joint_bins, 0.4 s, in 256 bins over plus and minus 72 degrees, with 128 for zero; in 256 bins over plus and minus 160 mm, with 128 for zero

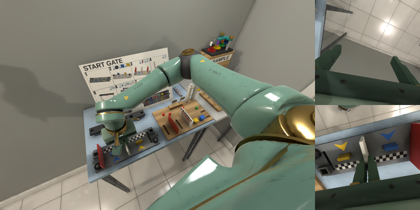R joints 94 23 -104 111 -129 92 -107, 407 -56 56, 0 0 -100, 17 99 0, 5. L joints 141 58 -128 105 -102 101 -172, 474 338 249, 0 0 -100, 0 100 0, 110. Torso joints 276. Base. Camera 156 -46 529, 54 -39 -74, -58 -81 0

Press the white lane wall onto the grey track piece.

126 128 127 127 127 126 128 0 128 128 128 128 128 128 128 255 128 128 128 128
